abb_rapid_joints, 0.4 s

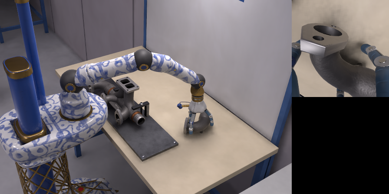R joints 33 64 19 65 -30 52 -33, 609 -269 46, 1 -14 -99, 89 45 -5, 123, tips 0 -78 146, 49 28 152, -64 37 147. Torso joints 582. Base. Camera -395 -1320 1231, 44 68 -58, 85 -53 2
MoveAbsJ [32.9,64.3,18.7,64.6,-30.4,52.3,-33.1], vmax, fine, tool0;
g_MoveTo 122.9;
Set_thumb [0.0,-78.0,146.1];
Set_index [48.8,28.2,152.4];
Set_middle [-64.0,37.0,147.2];
Set_torso [582.4];
Set_base [0.0,0.0,0.0];

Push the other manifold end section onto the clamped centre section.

g_MoveTo 93.6;
Set_thumb [0.0,-67.1,146.4];
Set_index [24.2,14.2,150.7];
Set_middle [-56.2,32.0,146.5];
